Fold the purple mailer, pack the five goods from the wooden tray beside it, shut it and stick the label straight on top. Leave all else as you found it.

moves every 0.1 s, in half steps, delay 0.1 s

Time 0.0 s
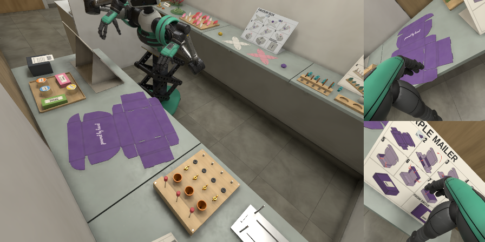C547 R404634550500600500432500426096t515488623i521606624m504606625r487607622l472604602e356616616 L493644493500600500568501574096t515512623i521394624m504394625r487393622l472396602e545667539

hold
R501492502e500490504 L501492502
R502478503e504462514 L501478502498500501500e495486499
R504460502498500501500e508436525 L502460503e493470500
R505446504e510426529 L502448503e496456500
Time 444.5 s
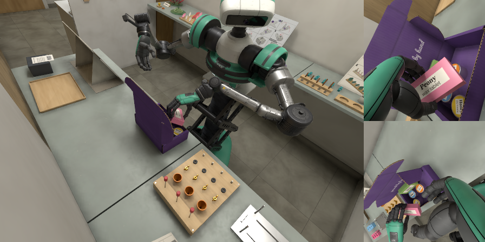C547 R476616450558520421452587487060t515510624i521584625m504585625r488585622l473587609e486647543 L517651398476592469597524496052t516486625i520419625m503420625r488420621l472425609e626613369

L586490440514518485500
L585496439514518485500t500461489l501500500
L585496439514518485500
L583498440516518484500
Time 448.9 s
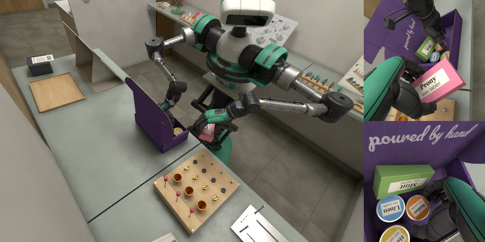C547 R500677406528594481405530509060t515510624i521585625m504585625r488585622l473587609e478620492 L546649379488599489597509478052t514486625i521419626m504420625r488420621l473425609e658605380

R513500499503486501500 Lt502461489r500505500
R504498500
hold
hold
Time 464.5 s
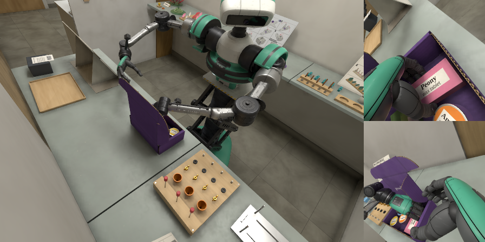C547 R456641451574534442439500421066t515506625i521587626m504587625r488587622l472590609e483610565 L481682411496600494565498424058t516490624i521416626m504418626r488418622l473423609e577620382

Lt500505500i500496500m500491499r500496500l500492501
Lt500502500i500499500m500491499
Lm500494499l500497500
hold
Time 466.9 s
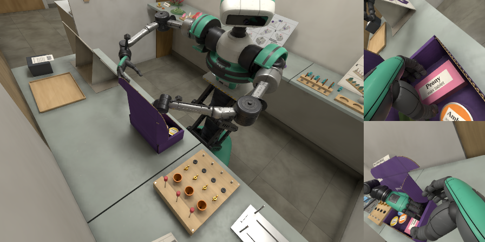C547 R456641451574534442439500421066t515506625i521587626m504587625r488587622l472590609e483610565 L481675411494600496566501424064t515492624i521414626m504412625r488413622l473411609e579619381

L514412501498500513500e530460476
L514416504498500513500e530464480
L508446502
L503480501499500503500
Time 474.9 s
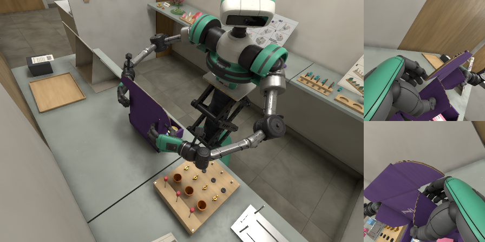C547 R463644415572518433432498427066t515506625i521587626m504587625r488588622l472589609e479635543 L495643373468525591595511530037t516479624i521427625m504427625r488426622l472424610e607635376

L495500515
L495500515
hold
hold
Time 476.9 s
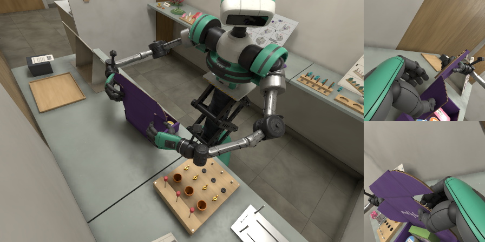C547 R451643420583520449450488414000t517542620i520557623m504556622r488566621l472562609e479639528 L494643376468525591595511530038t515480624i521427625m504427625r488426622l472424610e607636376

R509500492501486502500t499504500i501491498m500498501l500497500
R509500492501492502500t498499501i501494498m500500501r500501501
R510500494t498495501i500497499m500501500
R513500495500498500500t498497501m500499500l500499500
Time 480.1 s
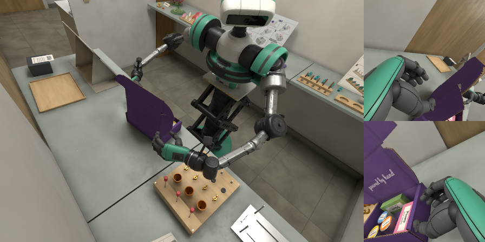C547 R463673446563530428425499434040t515519624i521574625m504574625r488575621l472577610e498645564 L500643363466525591594510532038t515480624i521427625m504427625r488426622l472424610e607634375

R522506478503496501500
R520498479
R520498479
R521500476
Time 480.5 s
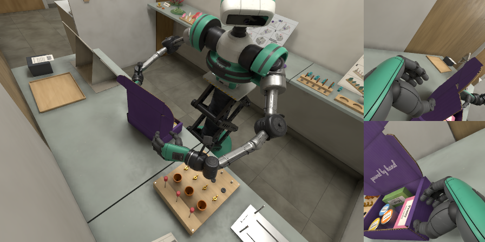C547 R466674442565531430427500432040t515519624i521574625m504574625r488575621l472577610e497646562 L501642363466525591594510532038t515480624i521427625m504427625r488426622l472424610e607634375

R521500476
R521500476t501501501
R516500484
R509498492
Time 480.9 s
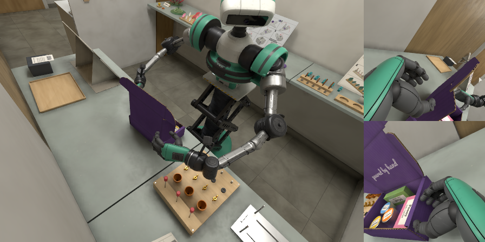C547 R471674437564531430427500432040t515519625i521574625m504574625r488575621l472577610e497647561 L501643363466525591594510532038t515480624i521427625m504427625r488426622l472424610e608634375

Re497496502
hold
hold
Rt501500499
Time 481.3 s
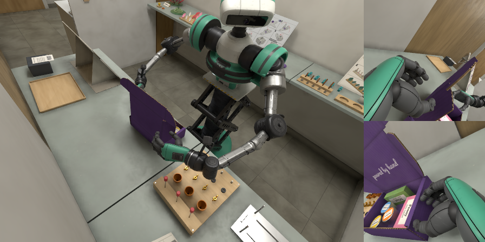C547 R471674437564531430426500432040t515519625i521574625m504574625r488575621l472577610e496646561 L500643363466525591594510532038t515480624i521427625m504427625r488426622l472424610e608634375

R490490506497504499500t501497499i500503500m500503500r500503500l500503500 L504500502502496499500t500504501i500496500m500496500r500497500l500496500
R472472519495508496500t501496499 L510502508502488499500
R458452520494510497500t500497500 L514502512502482499500t500503500
R455434506490508499500 L515500514502480499500
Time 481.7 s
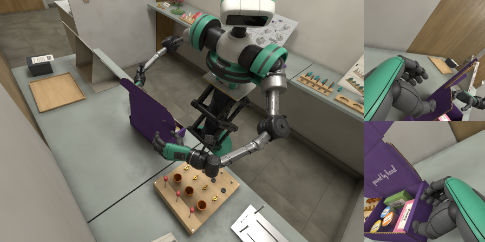C547 R467670439562529427424500435045t516517624i521577625m504577625r488577621l472579610e497646562 L501643364461524589592509538045t515483625i521423625m504424625r488423622l472421610e611635375

R457426490488506500500e481486491 L511500510502484499500r500499500
R458422480488504500500 L505500504
R457424474489502502500
R456428468489500502500 L500500500
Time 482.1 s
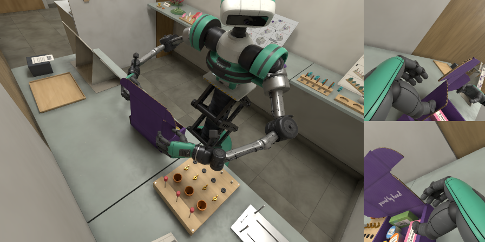C547 R457652435559522423422494438046t516516624i521577625m504577625r488578621l472580610e492643559 L503643365454524585589508546046t515484624i521423625m504423625r488422622l472420610e620636375

R455442464491494501500
R459462454496488500500
R461480446501482502500
R465490444501478502500
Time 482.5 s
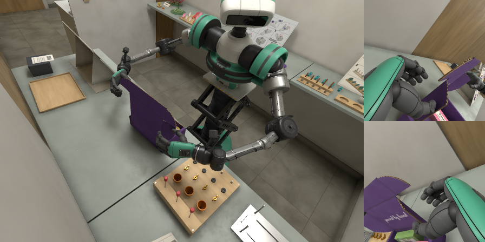C547 R449644428564519426426491433046t516516624i521577625m504577625r488578621l472580610e487644550 L503643365454524585589508546046t515483624i521423625m504423625r488422622l472420610e620636375

R478494450501472502500
R498498462502468503500
R513498471502468503500
R518498475504468502500
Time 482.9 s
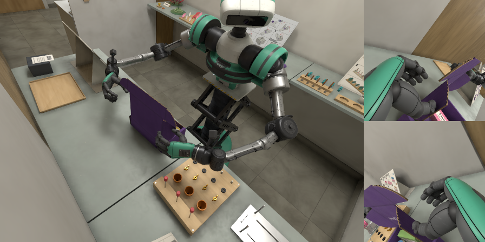C547 R447643418578521442442491419046t516516624i521577625m504577625r488578621l472580610e481643529 L503643365454524585589508546046t515484624i521423625m504423625r488422622l472420610e620636375

R514498480504474502500
R507498491501486502500
R502500499
hold
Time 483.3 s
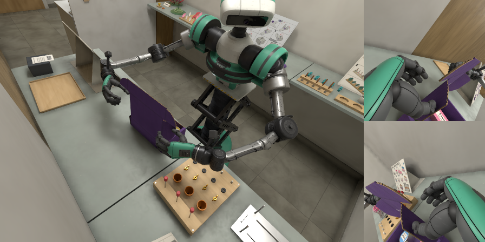C547 R450643416586523455455491411046t516516624i521577625m504577625r488578621l472580610e479640517 L503643365454524585589508546046t515484624i521423625m504423625r488422622l472420610e620636375

hold
hold
R504500500 L502500503500496500500
R508500502500498500500 L503500505500494500500
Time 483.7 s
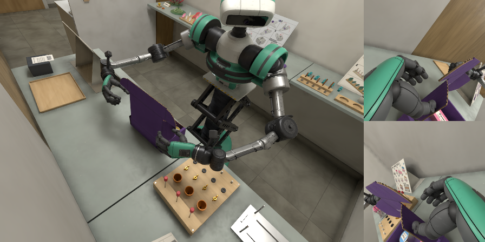C547 R450643416586523454455491411046t516516624i521577625m504577625r488578621l472580610e479640517 L503643365454524585589508546046t515484624i521423625m504423625r488422622l472420610e620636375

R510500501 L504500507501492502500
R510498501500498500500 L502498508503494501500
R511500498503496498500 L499500510503498498500
R512500497505494497500 L494500510504502495500
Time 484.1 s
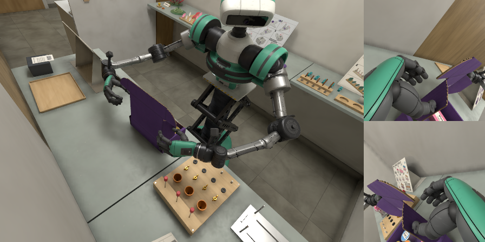C547 R452643416587523456457492410046t515516624i521577625m504577625r488578621l472580610e479640518 L503643367450523584586507550046t515484624i521423625m504423625r488422622l472420610e624636375

R513500495505494497500 L493500511504504495500t501500501
R513500495504496495500 L494498513504504495500e492490495
R513500495504496495500 L494500513504504495500
R515500494504498495500 L494498513502502496500t501500500
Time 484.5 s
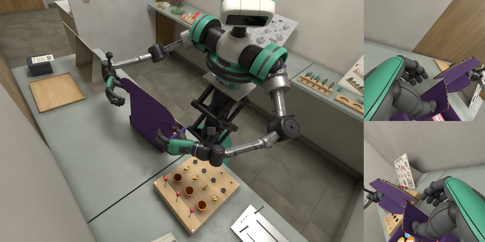C547 R454643415589522460460496409046t515516624i521577625m504577625r488578621l472580610e479640517 L502643369453522585588503548046t515484625i521423625m504423625r488422622l472420610e622635375

R515498494503498498500 L492500514502502496500
R513500495503498498500e496496505 L492498514503502498500
R508498498t500501500 L493498509503502498500
hold
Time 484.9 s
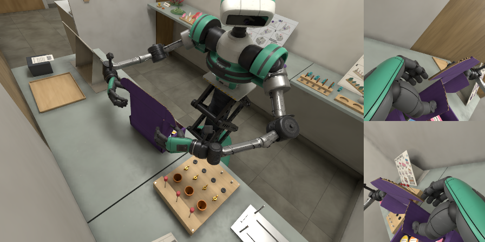C547 R457643414590521462461500408046t515516624i521577625m504577625r488578621l472580610e479640517 L501643371455521587589501546047t515484625i521423625m504423625r488422622l472420610e621635375

Lt501499499
R502500499
Rt500503500i500497500m500498500r500497500l500499500 L501500502498500501500t501496500i500503500m500503500r500503500l500501500
R507500500496500505500t500505500i500495500m500495500r500495500l500496500 L500500507496500505500t500495500i500505500m500505500r500505500l500504500
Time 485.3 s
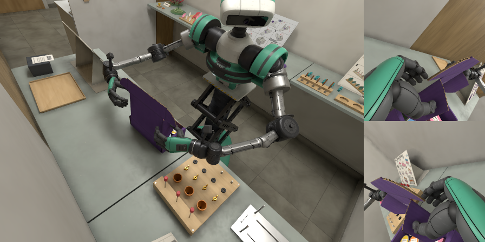C547 R457643414590521462461500408046t515517624i521577625m504577625r488578621l472580610e479639517 L500643371455521587589500546046t515484624i521423625m504423625r488422622l472420610e620635375

R512500500491500508500 L500500512491498508500r500505500
R514500501489500509500t500504500m500499500l500496500 L499500514488498512500t500499500i500501500m500501500l500504500
R513500499490500511500t501515497i500493498m500497499 L499502514490500511500t500490498i500505499m500502499
R512500497492500507500t502525493i499487497m500494498 L496502514494500506500t501480496i499510498m500505499
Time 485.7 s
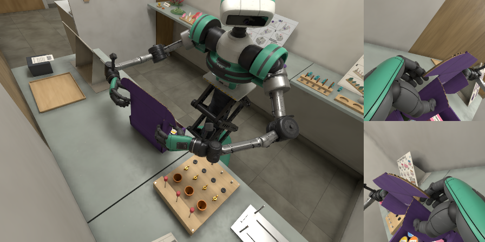C547 R459643414589523461462492408036t515521624i521572625m504573625r488573621l472575610e480641519 L500643373453523585588508546039t515481624i521427625m504427625r488427622l472425610e622636375

R511500496t502523493i499488497m500493498 L493500511t502474493i499513497m500507498
R510500494t499488502i500505501m500501501 L492500510t500505502i500496501m500499501
R510500494t499479505i501509502m500504502 L493498511t500513503i501491502m500496501
Rt499476505i501510503 Lt500517504
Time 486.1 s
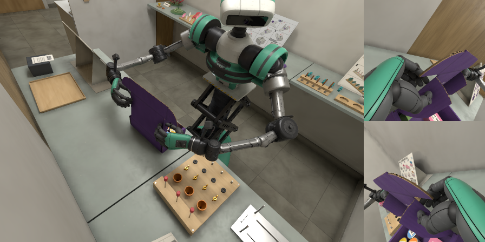C547 R461643413588524460462489408021t515532622i521567624m504569624r488573621l472574610e480642519 L499643375453524585588511546023t515470623i521433625m504431625r488428622l472425610e622637376

Rt500485502i500503501 Lt501511501i500497500
Ri500499500 L498500504i500501500
R503500501t501498500
Rt501502500 Lt502500500i500501500
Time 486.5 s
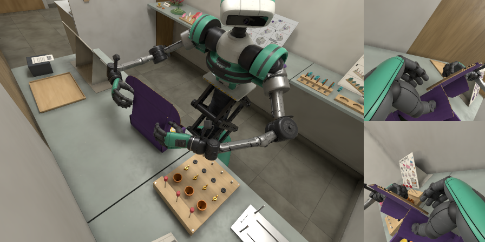C547 R462643412589524460462489408045t514512625i521572626m504572625r488573621l472574610e481643519 L499644376453524585588511546041t514484625i521428626m504428625r488428622l472425610e621637376

R503500501498500501500t501504500 L500498504498500501500t502498500
R506500506494500506500t501506500 L503500510494502506500t502497500
R512502512490498511500t501507499 L509502516490504511500t502496500
R515504517488498514500t501507499 L509502520487504513500t502496500
R515504517488496514500t500506499 L510504522485504514500t501497500
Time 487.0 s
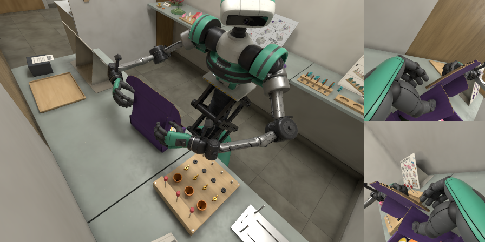C547 R463644414588527460464482409039t515518625i521572626m504572625r488573621l472574610e482644522 L500644378453526584588517543037t515481625i521428626m504428625r488428622l472425610e623639377

R515506517486496515500t500505500 L512504521485504514500t501498500
R514506515486496515500 L512508521485504514500t501498500e513508506
R515508514486496515500 L513508518483504515500
R514506512485496514500 L512506516485504514500t500499500
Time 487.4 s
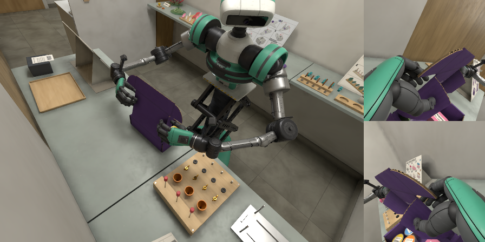C547 R466645417586532459468471410034t516523624i521572626m504572625r488573621l472574610e483646524 L502645381453531583588529539035t516478624i521428626m504428625r488428622l472425610e625641378

R510504508491498508500 L506506510491502508500
Rt499499500 Lt499501500
L499500503
Ri500499499
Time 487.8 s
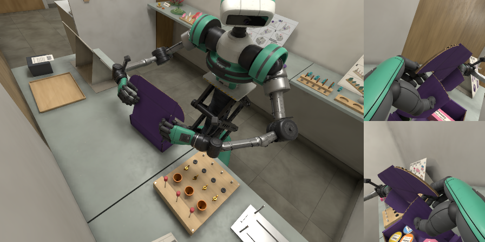C547 R468646419584535458471463412033t515524624i521572626m504572625r488573621l472574610e484648525 L504646383452534581586537535034t516477624i521428626m504428625r488428622l472425610e626642379

Rt500499500
R503502501498498501500t500499500 L502502503498500501500
R507506508493498509500t500499500 L505506509492502507500t499501501
R513510513488498514500t500499500 L510510513484502512500
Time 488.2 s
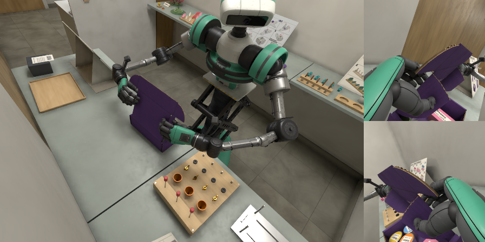C547 R468646419584535459472462412035t515522624i521572625m504572625r488573621l472574610e484648525 L504646383452535581586538534034t516478624i521428626m504428625r488428622l472425610e626642379

R515512517485498518500 L515510517481502516500
R516512516483496519500 L515512517480502517500t499501500
R514514515482496520500 L515514517480504517500
R514516515482496520500i499498501e509510511 L514516515480504517500
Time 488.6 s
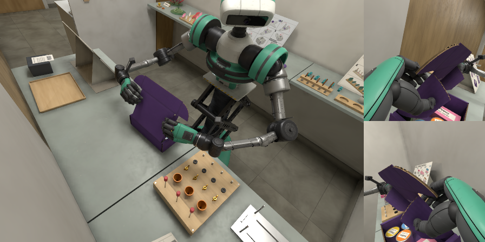C547 R471649422580541456480449416036t515521624i521572625m504572625r488573621l472574610e486651528 L507649386450541576582551527036t515479625i521428626m504428625r488428622l472425610e629645381

R514518515483496519500 L512518516480504517500
R514518515483496519500 L512518516479504515500t499500499
R514520512484494521500 L511518514479504515500
R513520511485494523500i500498499 L510520513479504515500t499499499
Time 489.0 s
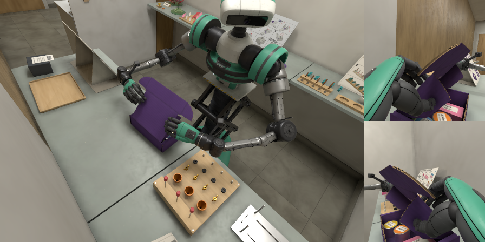C547 R473653425575546452490437423036t515521624i520572626m504572625r488573621l472574610e489653530 L510653389447546571576563515037t515480624i521428626m504428625r488428622l472425610e630649384

R511522510485496523500 L510520513478504513500e507508508
R511520510486496520500 L510520513479504512500t500498500e506504506
R506512506491496512500t499501500 L507512508486504508500t500496500i500503499m500501500r500505500l500504500
Rt499502500 Lt501493499i500505499m500502499r500506500l500506500
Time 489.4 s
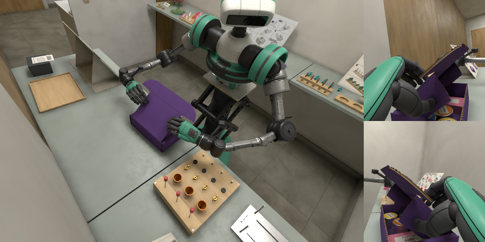C547 R475657427569552450503429430036t515521624i521572625m504572625r488573621l472574610e491655531 L512657391444552565570571503037t515480624i521427626m504428625r488428622l472426610e632651386

R500500500i501498500 L498500501
Li500505499m500501500l500503500
Rt500502499 Li500505499r500501500
Lm500501500
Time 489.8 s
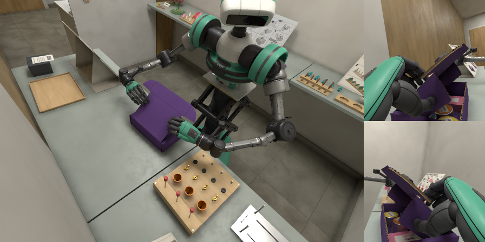C547 R475657427569552450504428431036t515521625i521572626m504572625r488573621l472574610e491655531 L512657391445552565570572502033t515477624i521428625m504430625r488433622l472431610e632651386

R500498500505496504500t500502499 L500498500495506496500r500501500l500501500
R498496501511486510500t500502500 L500496500491514489500
R497492502515480514500 L501494497487520482500t500498500i500503500
R497492502518478515500t500502500i499498499 L501494497486522480500t500499500
